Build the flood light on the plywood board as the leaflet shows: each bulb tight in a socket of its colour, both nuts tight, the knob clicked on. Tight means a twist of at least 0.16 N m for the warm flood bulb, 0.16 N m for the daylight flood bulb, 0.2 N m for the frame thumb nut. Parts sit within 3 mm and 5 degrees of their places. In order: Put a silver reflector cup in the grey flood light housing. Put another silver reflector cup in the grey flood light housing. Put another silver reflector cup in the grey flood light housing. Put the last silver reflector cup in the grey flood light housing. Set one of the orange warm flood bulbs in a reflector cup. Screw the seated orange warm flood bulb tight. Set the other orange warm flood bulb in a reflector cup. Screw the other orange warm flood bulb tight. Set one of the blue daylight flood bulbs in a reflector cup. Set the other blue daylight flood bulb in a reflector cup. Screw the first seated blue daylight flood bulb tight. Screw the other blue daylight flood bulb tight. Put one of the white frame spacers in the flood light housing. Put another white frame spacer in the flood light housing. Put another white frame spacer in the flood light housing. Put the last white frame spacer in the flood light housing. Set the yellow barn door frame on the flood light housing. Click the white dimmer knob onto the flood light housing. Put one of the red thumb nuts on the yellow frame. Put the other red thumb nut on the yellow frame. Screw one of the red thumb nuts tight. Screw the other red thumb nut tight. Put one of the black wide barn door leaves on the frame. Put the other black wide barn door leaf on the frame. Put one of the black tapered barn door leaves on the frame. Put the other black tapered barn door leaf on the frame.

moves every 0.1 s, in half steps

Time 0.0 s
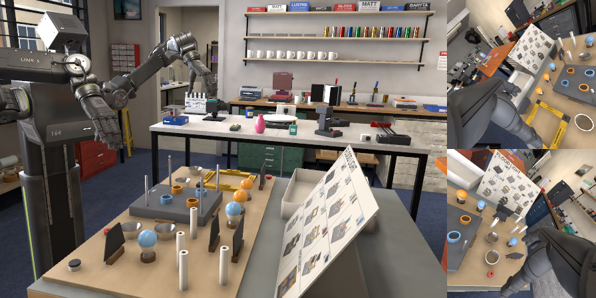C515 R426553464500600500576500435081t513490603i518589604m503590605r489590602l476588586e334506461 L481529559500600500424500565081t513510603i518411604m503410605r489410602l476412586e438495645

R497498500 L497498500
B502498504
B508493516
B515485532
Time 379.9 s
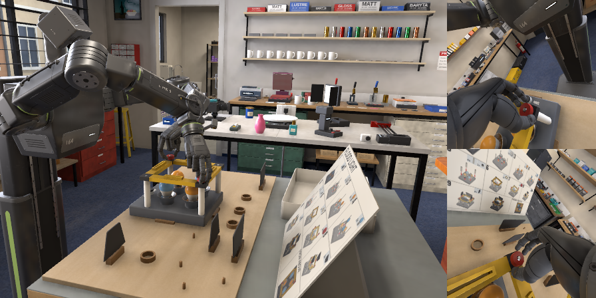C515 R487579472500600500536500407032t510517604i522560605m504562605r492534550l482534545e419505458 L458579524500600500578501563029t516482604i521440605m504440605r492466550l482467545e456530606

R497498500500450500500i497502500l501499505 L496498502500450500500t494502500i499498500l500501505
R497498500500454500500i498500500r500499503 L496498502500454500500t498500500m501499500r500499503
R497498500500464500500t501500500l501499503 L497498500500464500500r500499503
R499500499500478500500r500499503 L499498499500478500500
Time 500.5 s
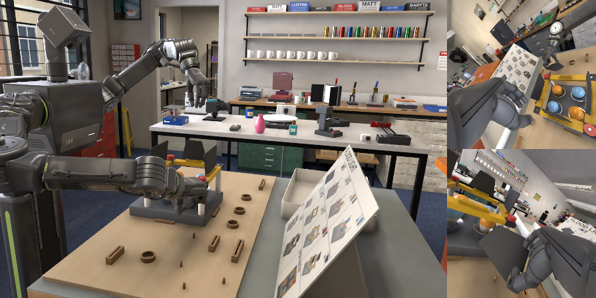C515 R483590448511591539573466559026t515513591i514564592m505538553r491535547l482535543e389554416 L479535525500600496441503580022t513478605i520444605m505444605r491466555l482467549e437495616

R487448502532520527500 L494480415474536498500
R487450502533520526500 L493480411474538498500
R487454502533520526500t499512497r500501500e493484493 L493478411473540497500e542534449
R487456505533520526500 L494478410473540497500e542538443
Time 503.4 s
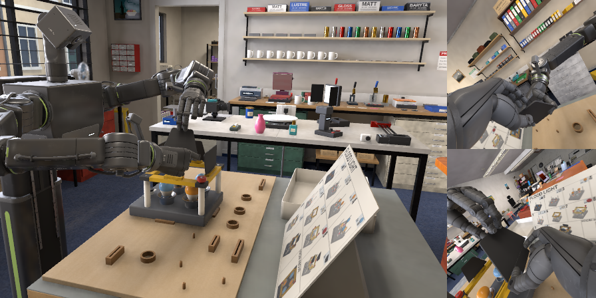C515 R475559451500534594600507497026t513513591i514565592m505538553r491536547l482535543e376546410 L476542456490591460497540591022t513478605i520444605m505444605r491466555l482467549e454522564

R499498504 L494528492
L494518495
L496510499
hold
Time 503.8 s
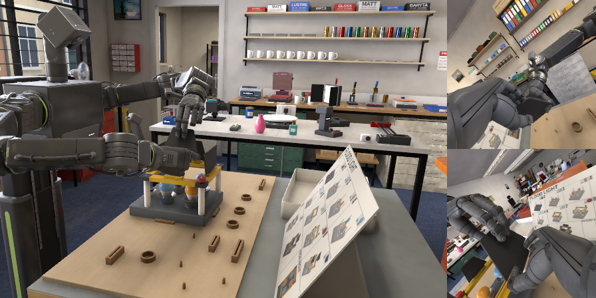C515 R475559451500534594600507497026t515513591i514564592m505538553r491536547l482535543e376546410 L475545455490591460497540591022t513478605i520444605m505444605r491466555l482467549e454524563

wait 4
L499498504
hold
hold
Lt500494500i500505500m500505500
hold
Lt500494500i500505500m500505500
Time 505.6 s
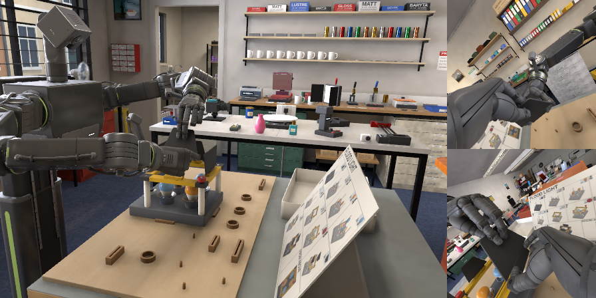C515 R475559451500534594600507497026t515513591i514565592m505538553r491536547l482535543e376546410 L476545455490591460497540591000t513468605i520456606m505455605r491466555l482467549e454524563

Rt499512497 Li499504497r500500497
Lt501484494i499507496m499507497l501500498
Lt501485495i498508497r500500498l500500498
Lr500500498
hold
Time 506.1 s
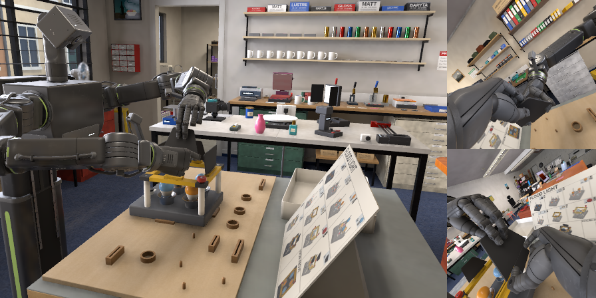C515 R475559451500534594600508497026t514513591i514565592m505538553r491536547l482535543e376546410 L476545455490591460497540591000t513466605i520455606m505455605r491467551l482467546e455524563

Lr500500498l500499498
hold
Rt500509498i501489497
R497498503499502501500t500503499i500496499 Lt502485494r500499498l500499498
R497498503500502503500t500499500i500501500
Rt499499500
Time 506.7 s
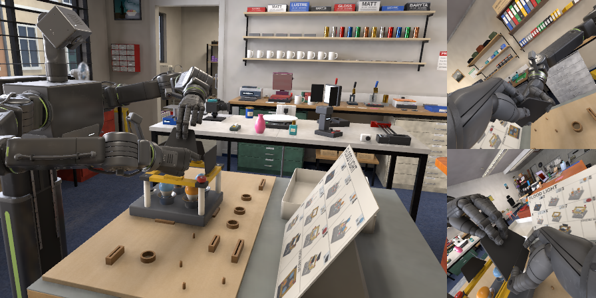C515 R475559451500535594600508496027t514512591i513566592m505538553r491536547l482535543e376545410 L476545455490591460497540591000t513466605i520455606m505455606r492466549l482465543e455524563

Rt498498500i500501500
Rt499497501i500502500 Lr500499499
R499498501t500494504i500506503m500500501r500499501l500500501
R498496493t500491508i500510507m500499505r500499504l500499503
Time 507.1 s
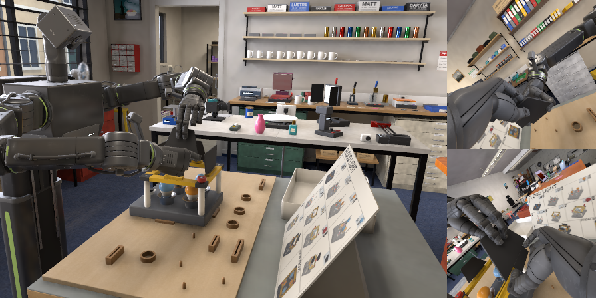C515 R475559451500534594600509496032t513509593i513569593m505538553r491536548l482535543e376545410 L476545455490591460497540591000t513466605i520455606m505455606r492465548l482465543e455524563

R498494482499498499500t500494505i500507506m500498506r500499503l500499502
R496490466i499503503m500499506r500498504l501499504
R496490455496498496500m500500505r500499504e509510503
R493494449486494495500t499500500l500499503e512512505 Le497494494
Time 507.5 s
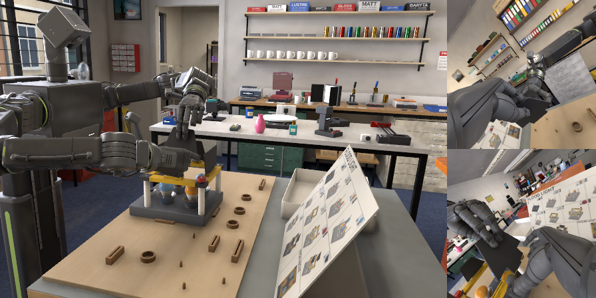C515 R474558446500535594600508497041t513503598i513576598m505536560r492534552l482533547e376546410 L476545455490591460497540591000t513466605i520455606m505455606r492465547l482465543e454524563

R488502451474486490500r500501503l500499502
R484508461464482489500m500500501r500500502l500500501
R482512470458480486500l500500501 L496500507501500499500
R482512478458478486500 L492504517507504496500
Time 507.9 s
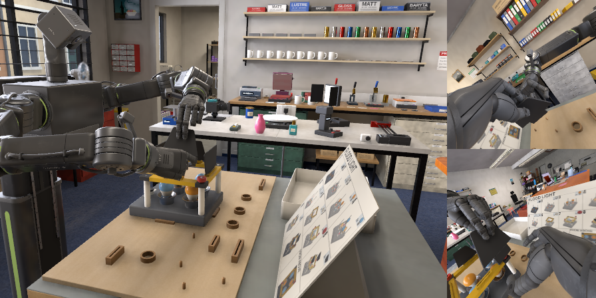C515 R473559438495551586600502505041t512503598i512576598m505536562r492534555l482533549e378546410 L476545455490591460497540591000t513466605i520455606m505455606r492465547l482465543e454523563

R482514481456478486500 L486512530512508490500
R482514481457478487500 L478522547521514487500
R481516482456478486500e503482500 L472530559528520482500
R481516482457478485500 L468534569533522479500
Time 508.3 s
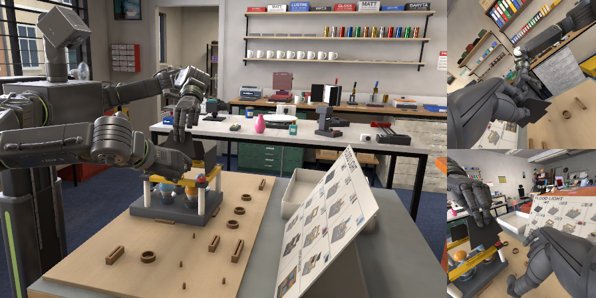C515 R470563434490571570598496518041t512503598i512576598m505536562r492534555l482533550e379544411 L473549461494595469506531595000t513466605i520455606m505455606r492465547l482465543e455520567

R481516482457478485500 L466536572535524478500
R481516482457478487500 L466536572536524476500
R481514482457478487500 L466538569535524478500
R481516482457478487500 L472536556529520481500
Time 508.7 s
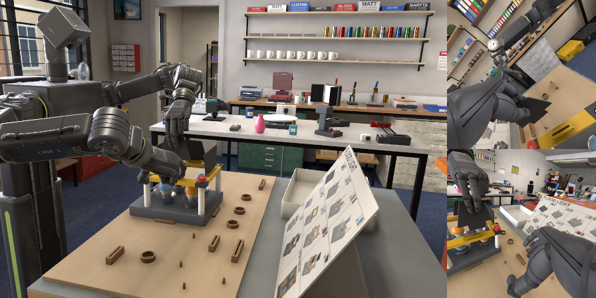C515 R467566430489586550595494531041t512503598i512576598m505536562r492534555l482533550e377542410 L468555473504599489521510597000t513466605i520455606m505455606r492465547l482465543e455516572

R480518481457478485500 L480536542521514487500
R480518481457478485500 L488526524
R480518484457478485500 L493518513
R480518484457478487500 L497508506
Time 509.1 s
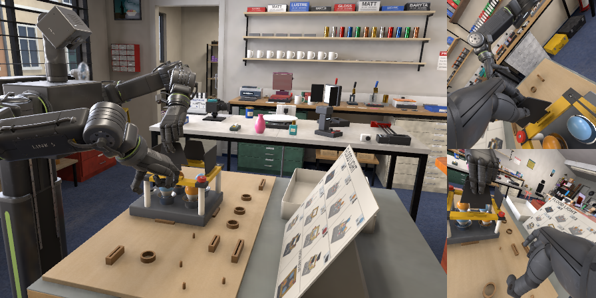C515 R464570425493596526589494545041t512503598i512576598m505536562r492534555l482533550e374541409 L466560478509600497528500596000t513466605i520455606m505455606r492465547l482465543e455515574

R480516484457480487500 L497504503
R483514486464482489500
R485510489473486491500
R491508495481490494500
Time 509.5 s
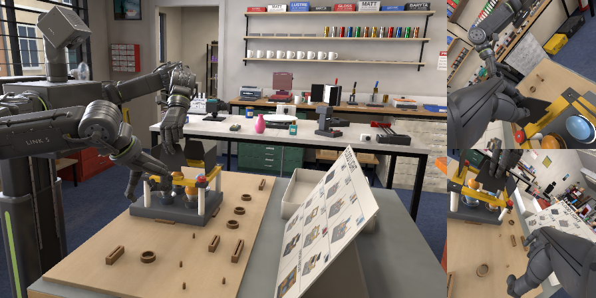C515 R461573422499600505584499554041t512503598i512576598m505536562r492534555l482533550e371541408 L465561478509600497528500596000t513466605i520455606m505455606r492465547l482465543e455516574

R494504497
hold
hold
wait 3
Lt502486495i498509496m500508496r500499499
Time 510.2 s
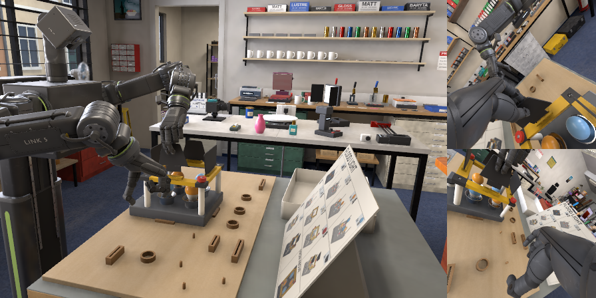C515 R461574421500600500583500556041t512503598i512576598m505536562r492534555l482533550e370541408 L465561478509600497528500596000t513466605i520455606m505455606r492465547l482465543e455516574

R499496504
hold
hold
R497498503
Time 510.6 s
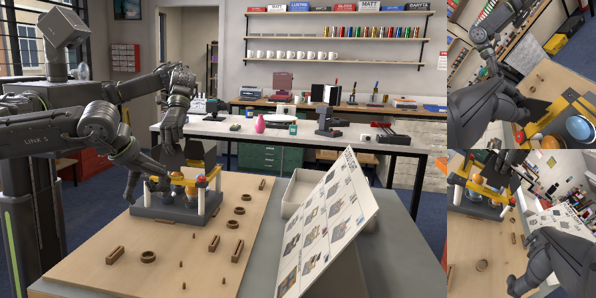C515 R461574421500600500583500556041t512503598i512576598m505536562r492534555l482533550e370541408 L465561478509600497528500596000t513466605i520456605m505455605r492464547l482465543e455516574

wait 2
R493490516500494500500 L499500504499500499500t501487495i498507497m499507497e499496499
R488478530500486500500 L499502504496500496500t501488496m500506497
R482464549500476500500 L499506504493498496500i498506498
R477454560500468500500 L497506503491498495500t501489496
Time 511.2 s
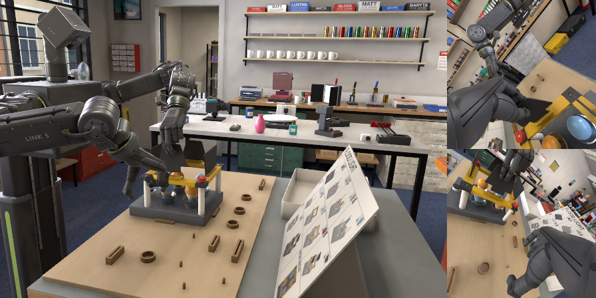C515 R460571424500600500579500562041t512503598i512576598m505536562r492534555l482533550e370540408 L466562478511599496528501596000t513466605i520455605m506455606r492464547l482465543e455515575

R474450569500462500500e511482502 L499506504493498496500e503504506
R474446572500462500500 L500504503494500497500t501490496m499505497
R474446572500460500500e513474504 L500502503496500499500
R474448572500462500500e517468505 Lt501490497i499506498
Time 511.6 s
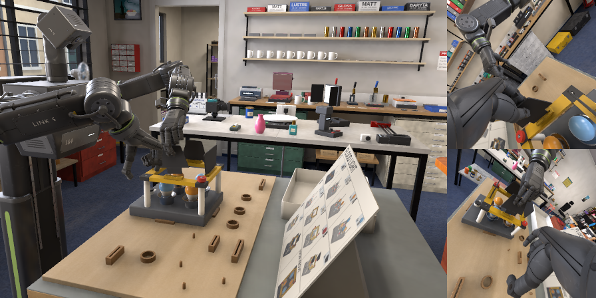C515 R455563435500600500564500577041t512503598i512576598m505536562r492534555l482533550e371537409 L466563478512599492527504596000t513467605i520455606m506455605r492464547l482465543e455515576

R478456562500466500500e514466505 L497500503
R482464549500474500500e514472505 L497500503499500499500m499505498
R488478530e510480504
R493488516501492501500 Li498505498
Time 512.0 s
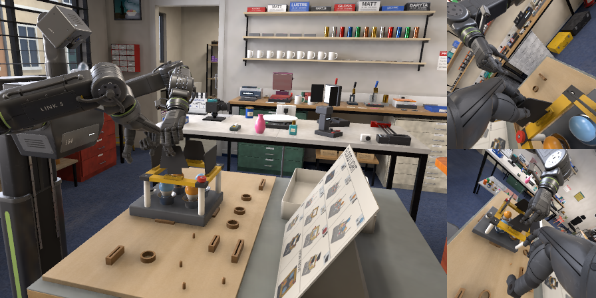C515 R452557444501600500551500586041t512503598i512576598m505536562r492534555l482533550e373533409 L466563478513599492527505596000t513467605i520456606m506455606r492464547l482465543e455515577

Lt502490497
hold
R497498503
hold
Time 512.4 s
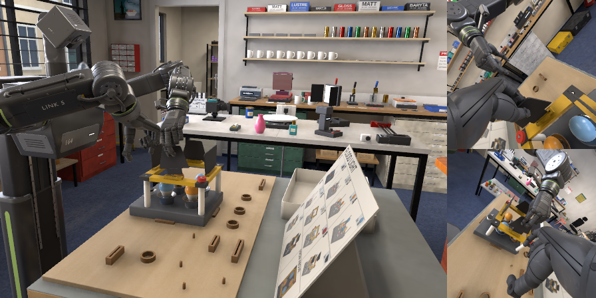C515 R452556444500600500549500587041t512503598i512576598m505536562r492534555l482533550e373532409 L466563478513599492527505596000t513467605i520455606m505455606r492464547l482465543e455515577

L497498503
L496500502503500503500
L496502502
L497506503
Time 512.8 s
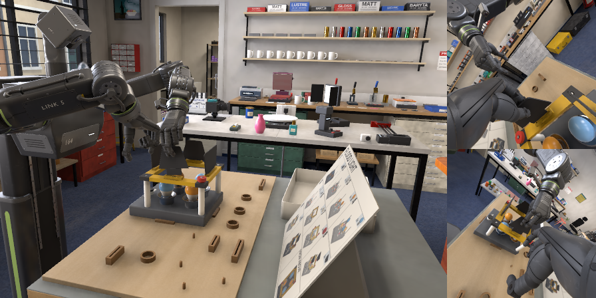C515 R452556444500600500549500587041t512503598i512576598m505536562r492534555l482533550e373532409 L466563478512599493527504596000t513467605i520455606m505455606r492464547l482465543e455515576

L496506504
L492504506
L492504506500500503500
L494506503502500504500
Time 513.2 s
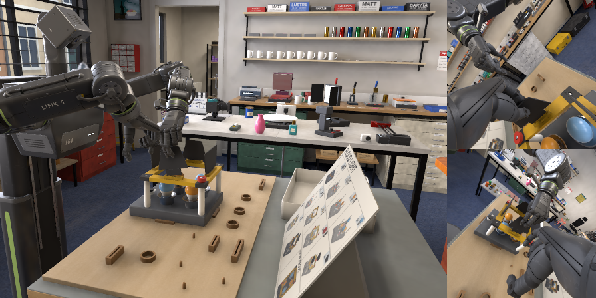C515 R452556444500600500549500587041t512503598i512576598m505536562r492534555l482533550e373532409 L465564478511599493527504596000t513467605i520455606m505456605r492464547l482465543e455515576

L501508501503500508500
L506510500503502511500
L507510498503500514500
L507506501503500511500
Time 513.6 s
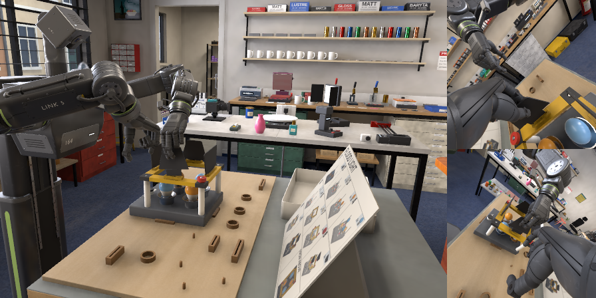C515 R452556444500600500549500587041t512503598i512576598m505536562r492534555l482533550e373532409 L465565478506600494527504596000t514467605i520456606m505456605r492464547l482465543e456518575

L504504501503500508500
hold
L499502501t500490496m500503498r500500501
hold
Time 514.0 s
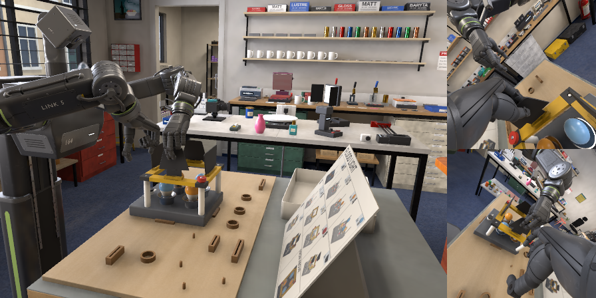C515 R452556444500600500549500587041t512503598i512576598m505536562r492534555l482533550e373532409 L466565478502600496527504596000t513466605i519456605m505456605r492464547l482465543e456520574

hold
hold
L500496503
L500492503
L499488501
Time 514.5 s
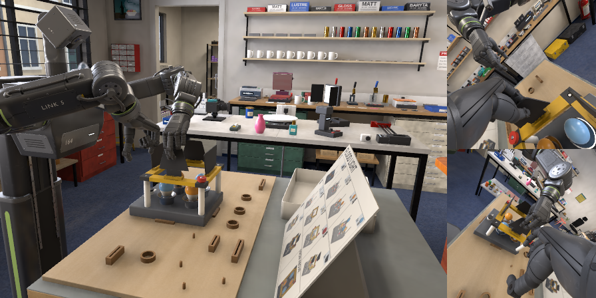C515 R452556444500600500549500587041t512503598i512576598m505536562r492534555l482533550e373532409 L466565478502600496527504596000t513467605i520456606m506455605r492464548l482465543e456520573

L497488503
L497490503
hold
hold
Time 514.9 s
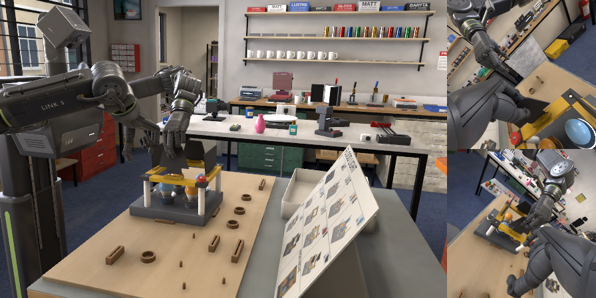C515 R452556444500600500549500587041t512503598i512576598m505536562r492534555l482533550e373532409 L466564478502600496527504596000t513467605i520456606m506455605r492464548l482465543e456519573

hold
L496498504499500499500
L496500504498500496500
L493500504498502493500
L493500504500502492500
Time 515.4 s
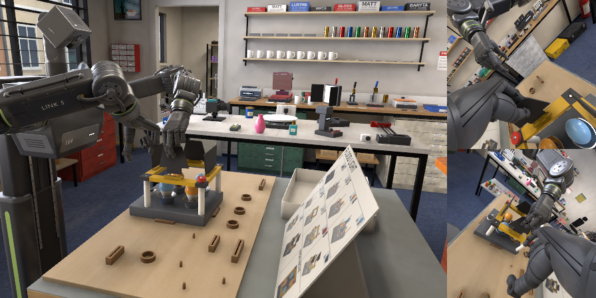C515 R452556444500600500549500587041t512503598i512576598m505536562r492534555l482533550e373532409 L466564478504600495527504596000t513467605i520456606m506455605r492464548l482465543e456519574

L493500504498502493500
L494500503498502493500
hold
hold
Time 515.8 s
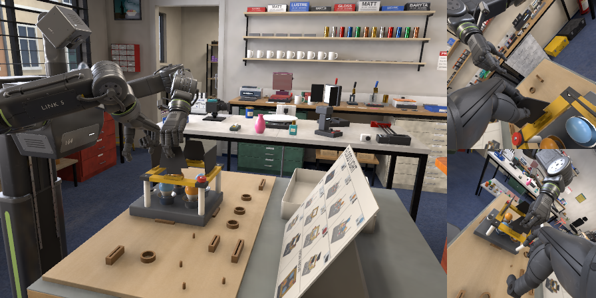C515 R452556444500600500549500587041t512503598i512576598m505536562r492534555l482533550e373532409 L465564478508600495529503596000t513467605i520456606m506455605r492464548l482465543e456518575

hold
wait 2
L499500504499500499500
L499502504
L497504503
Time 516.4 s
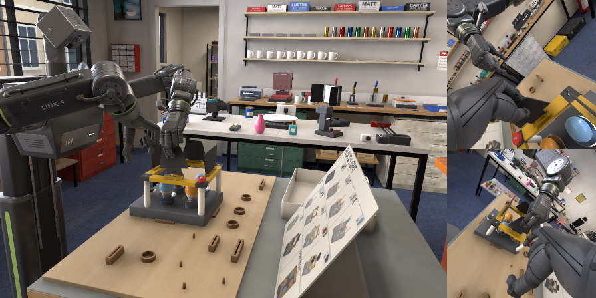C515 R452556444500600500549500587041t512503598i512576598m505536562r492534555l482533550e373532409 L465564478508599494529503596000t513467605i520456606m506455605r492464548l482465543e456518575

L496506504
L493506504
L492506506
L493504504500500503500
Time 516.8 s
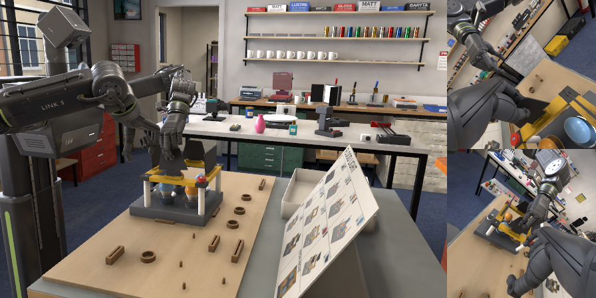C515 R452556444500600500549500587041t512503598i512576598m505536562r492534555l482533550e373532409 L465565478508599494529503596000t513467605i520456606m506455605r492464548l482465543e456518575

L497504503502500507500
L504504501503500511500
L506504500503500511500e501512484
L506504500503500511500
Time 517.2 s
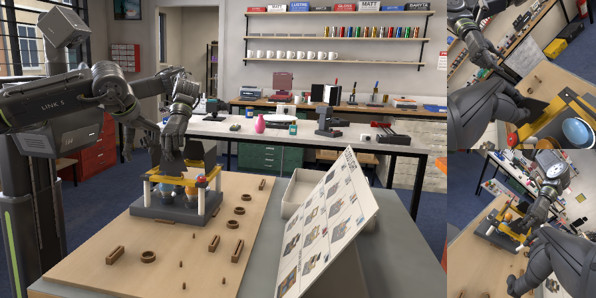C515 R452556444500600500549500587041t512503598i512576598m505536562r492534555l482533550e373532409 L465566478503600496528503596000t513467605i520456606m506455605r492464548l482465543e456520574

L504502501503500508500t500490497i500504499m499504499
L501502501
hold
hold
hold
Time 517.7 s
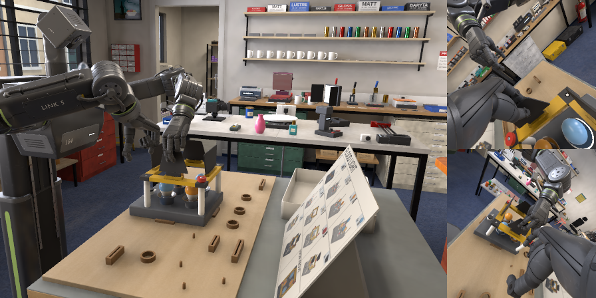C515 R452556444500600500549500587041t512503598i512576598m505536562r492534555l482533550e373532409 L466567478500600497528503596000t513467605i521455606m505455606r492464548l482465543e456521573

L499504504t500488496i498505498m500505498
L499508504t500485494i498506497m500506497
L499512504t500484494i498507497r500500499
L499512501
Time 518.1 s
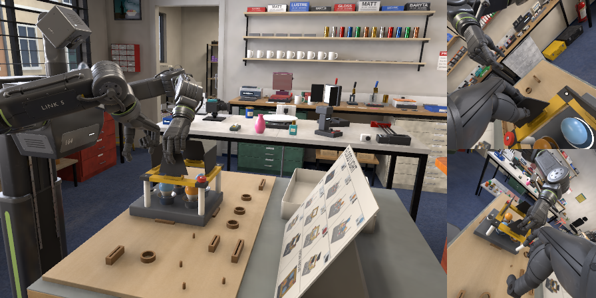C515 R452556444500600500549500587041t512503598i512576598m505536562r492534555l482533550e373532409 L466568478500600497528503596000t513466605i520455606m506455606r492464547l482465543e456522573

hold
L497504503m499507496
Lt501485494
hold
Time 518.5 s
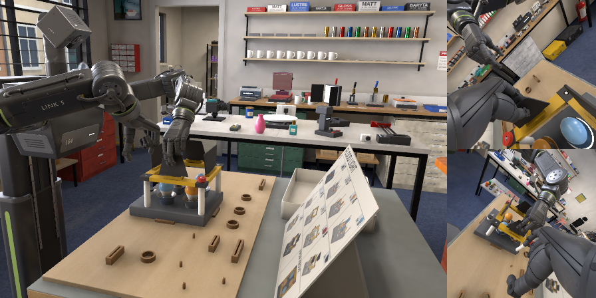C515 R452556444500600500549500587041t512503598i512576598m505536562r492534555l482533550e373532409 L466569478500600497528503596000t513466605i520455606m505455605r492464547l482465543e457522573

hold
L497500503500498500500t500489496i499505498m500505498
Lt500496499i500502499m500502499
Lt500501500i500499500m500499500
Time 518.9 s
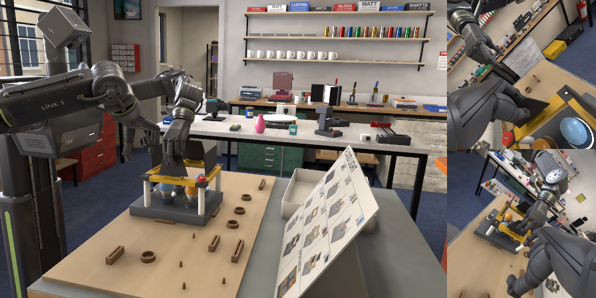C515 R452556444500600500549500587041t512503598i512576598m505536562r492534555l482533550e373532409 L466569478500600497528503596000t513467605i521455606m506455605r492464547l482465543e456522573

Lt500501500i500498500
Lt500502500i500498500m500498500
Lt500502500i500497500m500497500
L500498503t500505500i500494500m500494500r500501501l500500501
L500496503t500510500i499490500m500490500r500502503
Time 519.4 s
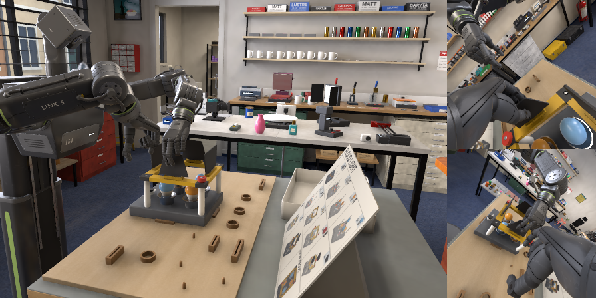C515 R452556444500600500549500587041t512503598i512576598m505536562r492534555l482533550e373532409 L466570478500600497528503596006t513470605i521451606m505451605r492464547l482465543e456522573

L500486503t500514499i499486500m500486500r500502505l500501503
L497474503t500517499i500484500m500483500l501503504
L497454503t500518500i500482500m500482500l501502505
L497440506t500515500i500485500m500486500r500500502
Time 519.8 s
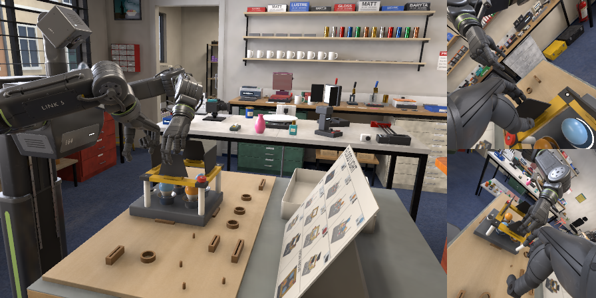C515 R452556444500600500549500587041t512503598i512576598m505536562r492534555l482533550e373532409 L466567478500600497528503596036t513485605i520436606m505436606r492466552l482467546e456521573

L502430524500496500500m500491500e492464514
L510432548500488500500r500500502l500500501e493458543
L518450583501476501500r500500502l500500501e494458579
L525474611501466501500e494466606
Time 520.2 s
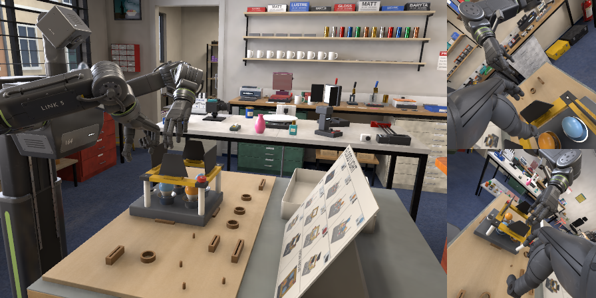C515 R452556444500600500549500587041t512503598i512576598m505536562r492534555l482533550e373532409 L467556484500600497522503598060t513497605i520424606m506424606r492466554l482468549e455514579

L529492628501460501500e489474624
L532500633501458501500r500500501e482480625
L532502633501458501500e473482623
L532504633501458501500e467488617
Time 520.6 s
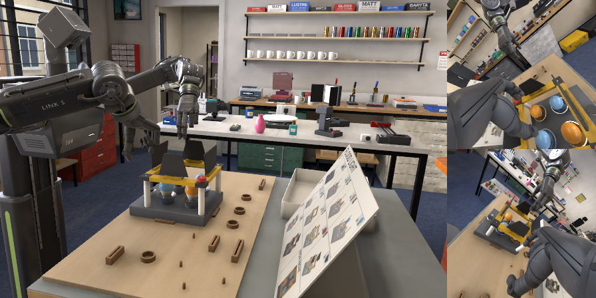C515 R452556445500600500549500587041t512503598i512576598m505536562r492534555l482533550e373532409 L472555505500600497498503600060t513497605i520424606m506424606r492466555l482468550e452510600

L530504635501460501500e462494615
L530502635503458500500
L530502635504458501500
L530502635504458501500
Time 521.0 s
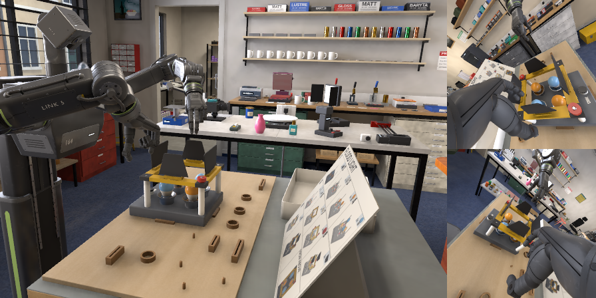C515 R452556444500600500549500587041t512503598i512576598m505536562r492534555l482533550e373532409 L477555527501600498475502597060t513497605i520424606m506424606r492466555l482468550e444509620

L530504635504458501500e448518594
L532504630503460500500e446518584
L527502612503464500500
L522502588503472500500
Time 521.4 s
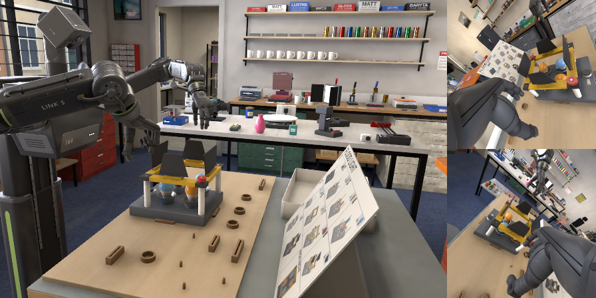C515 R452556445500600500549500587041t512503598i512576598m505536562r492534555l482533550e373532409 L482556548501600499453501588060t513497605i520424606m506424606r492466555l482468550e435512635

L512502555
hold
hold
hold
